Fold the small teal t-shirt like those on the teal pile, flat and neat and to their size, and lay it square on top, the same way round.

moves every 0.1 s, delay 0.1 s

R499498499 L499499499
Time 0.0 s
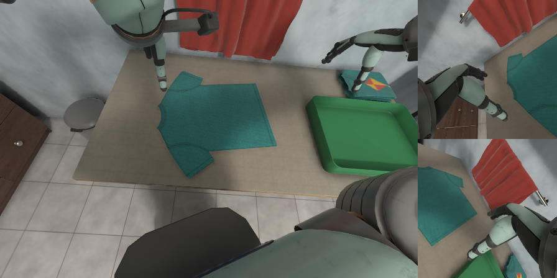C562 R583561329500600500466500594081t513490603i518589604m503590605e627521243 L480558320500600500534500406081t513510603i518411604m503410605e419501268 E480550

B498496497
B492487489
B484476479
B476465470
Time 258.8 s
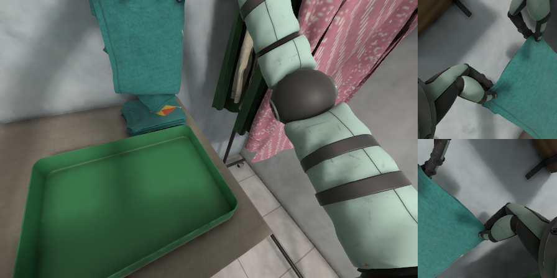C545 R484511380480590538458457580000t511529605i514542605m503543606e543530306 L450512362492590543517544412003t513471605i520456606m504455606e428517263 E479524

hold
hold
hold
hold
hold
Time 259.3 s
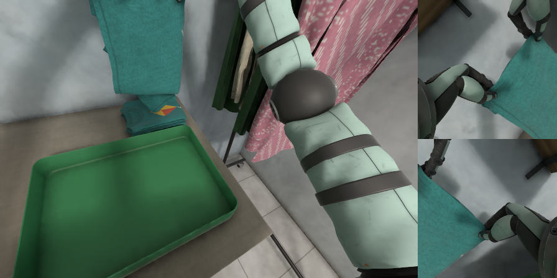C545 R484511380480590538458457580000t511529605i514542605m503543606e543530306 L450512362492590543517544412003t513471605i520456606m504455606e428517263 E479524

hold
R501502498 L500502498
R501506498 L501506498
R501508499 L501509498
R501509499 L500510498
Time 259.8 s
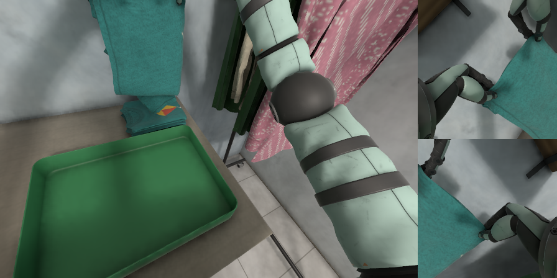C545 R484514380480590538458457580000t511529605i514542605m503543606e544533306 L450514362492590543517544412003t513471605i520456606m504455606e427519263 E479524

R501510499501499500500 L501509499
R501509499501499501500 L501509499501500500500
R501509500501500501500 L500510500
R499509502 L499509501501500500500
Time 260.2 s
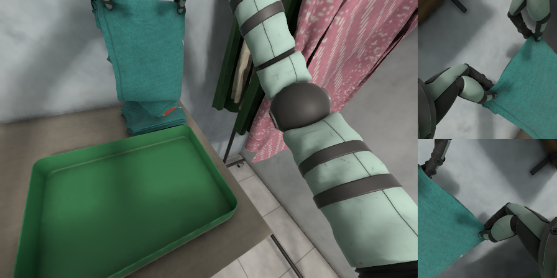C545 R484518380479590539458456579000t511529605i514542605m503543606e546536307 L451518362492590544517544412003t513471605i520456606m504455606e425521263 E479524

R497509504502500501500 L497509504502500501500
R496509506 L495509506503500501500
R495509507502500501500 L494508507503500500500
R495508508503500501500 L494508508503500500500
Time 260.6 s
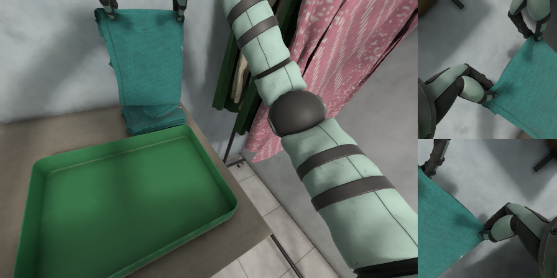C545 R483523383478588541458453578000t511529605i514542605m503543606e546540307 L449523365491588546516547413003t513471605i520456606m504455606e424525264 E479524

R495509507503500502500 L495509507503500501500
R496509506503500502500 L495509506503500501500
R496509506503500501500 L496509506503500500500
R496509506502500501500 L496509506503500500500
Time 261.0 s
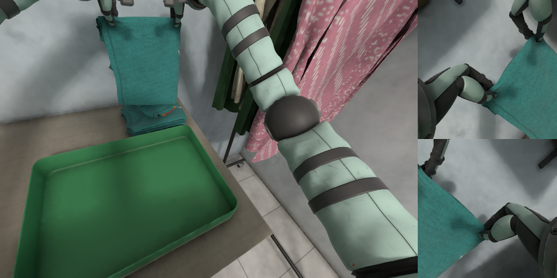C545 R480528387476586545459449576000t511529605i514542605m503543606e545543308 L447528369490586550516551415003t513471605i520456606m504455606e423529265 E479524

R496508506502500501500 L496509505502500501500
R496508505502500501500 L496508505502500501500
R497507504502500501500 L497507504502500500500
R497507504502500501500 L497507504502500500500
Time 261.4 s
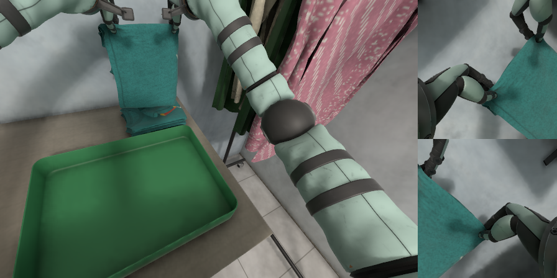C545 R478532391475585547460447574000t511529605i514542605m503543606e544545307 L445532373490584553516554417003t513471605i520456606m504455606e423531265 E479524

R498506503502500501500 L497506503502500501500
R498506503502500501500 L497506503502500501500
R498505502 L497505502502500500500
R498503502501500501500 L498503501
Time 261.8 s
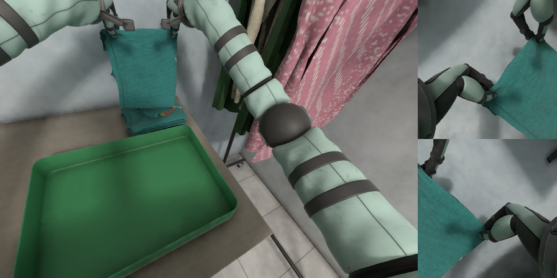C545 R477535393474583549461444573000t511529605i514542605m503543606e544546307 L444535375489583554516556418003t513471605i520456606m504455606e424533266 E479524

R499501500 L499501500501500500500
hold
hold
hold
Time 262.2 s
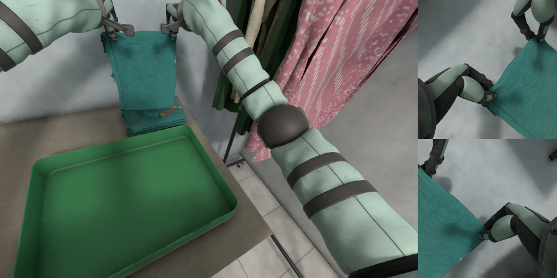C545 R477537394473582550461443573000t511529605i514542605m503543606e543547307 L443537376489582556516557419003t513471605i520456606m504455606e424534266 E479524

hold
L500498497
R501497497
hold
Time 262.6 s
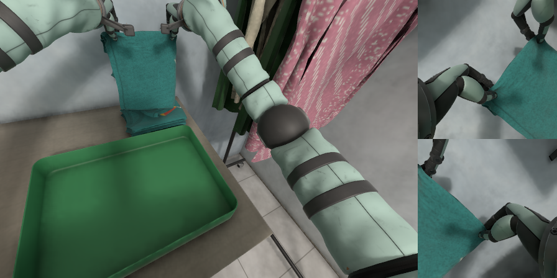C545 R477537394473582550461443573000t511529605i514542605m503543606e543547307 L443537376489582556516557419003t513471605i520456606m504455606e424534266 E479524

R501498497
hold
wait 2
L501498497
hold
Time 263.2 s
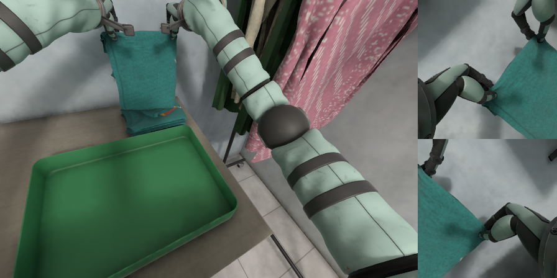C545 R477537394473583550461443573000t511529605i514542605m503543606e544547307 L443537376489582556516557419003t513471605i520456606m504455606e424534266 E479524

L500498498
hold
hold
hold
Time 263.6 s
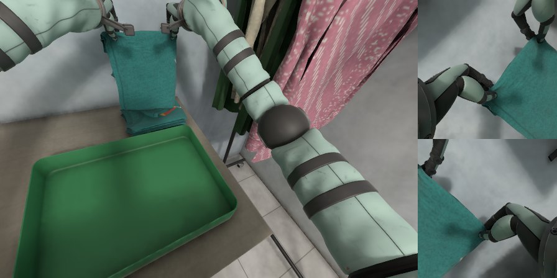C545 R477536394473582550461443573000t511529605i514542605m503543606e544547307 L443537376489582556516557419003t513471605i520456606m504455606e424534266 E479524

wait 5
R499500500 L499499500
R498501503501500500500 L498501502501500500500
R497502504502500501500 L497503504502500500500
R497503505 L496503505502500501500
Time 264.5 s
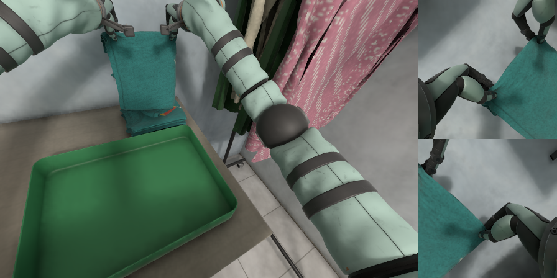C545 R476537395473582550461443572000t511529605i514542605m503543606e543547307 L442538377489582556516557420003t513471605i520456606m504455606e424534266 E479524

R497504506502501501500 L496504505502500501500
R497504505503501501500 L496505505503500500500
R496506505502500501500 L495506505503500500500
R495507506502500501500 L496506506502500501500
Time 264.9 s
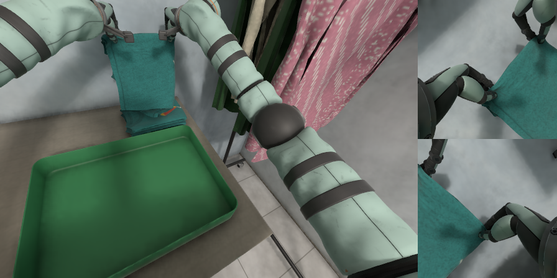C545 R474540399472580553462440571000t511529605i514542605m503543606e540546307 L441540381489580559515560422003t513471605i520456606m504455606e426536267 E479524

R496507506503500501500 L496507506503500501500
R497507506503500502500 L496508506503500500500
R496508505503500502500 L496509506503500500500
R496509505503500501500 L495509505503500501500
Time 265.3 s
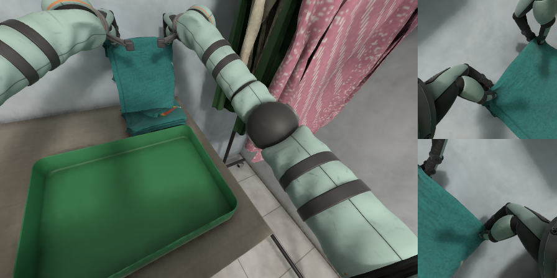C545 R472544403470577556464436568000t511529605i514542605m503543606e536545305 L438545386488577562515563424003t513471605i520456606m504455606e430538268 E479524

R497510504502500501500 L496509503503500501500
R498510501502500501500 L498509501
R500511498 L499510499502500500500
R502511496 L500511497501500500500
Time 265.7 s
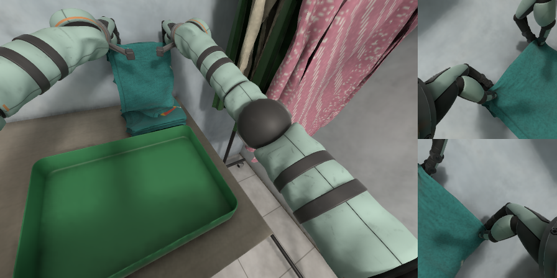C545 R470550406469575558464434566000t511529605i514542605m503543606e531544304 L437549388488575565514566426003t513471605i520456606m504455606e432541269 E479524

R502510495 L501511496
R502510495 L501510496
R502509495 L500509496
R502508495 L500508496
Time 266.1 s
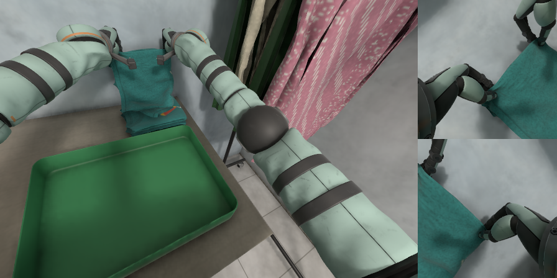C545 R470554406469575558464434566000t511529605i514542605m503543606e532547304 L437554388488575565514566426003t513471605i520456606m504455606e431543269 E479524

R502504495 L500504496
hold
hold
hold
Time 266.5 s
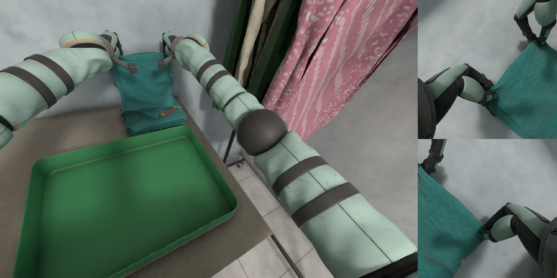C545 R470556406469575558464434566000t511529605i514542605m503543606e533549304 L437556388488575565514566426003t513471605i520456606m504455606e431545269 E479524

R501498495
hold
L501499495
hold
L500498496
hold
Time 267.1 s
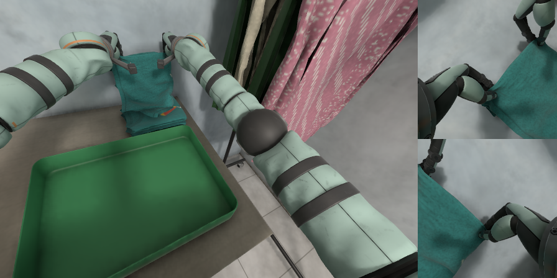C545 R470556406469575558464434566000t511529605i514542605m503543606e533549304 L437556388488575565514566426003t513471605i520456606m504455606e430545269 E479524

hold
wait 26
R502501495 L501502496
R502505495 L501505496
R502507495 L500507497
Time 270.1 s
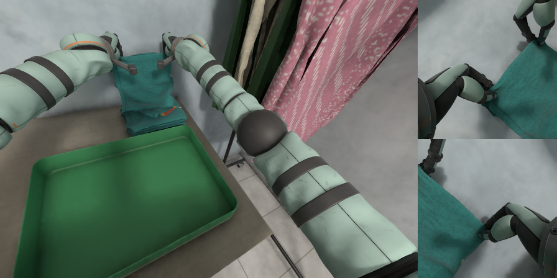C545 R470558406469575558464434566000t511529605i514542605m503543606e533550304 L437558388487575565514566426003t513471605i520456606m504455606e430546269 E479524

R502507494 L500508497
R503508494 L501508496e503503501
R503510493 L502509495
R502509493 L501509495
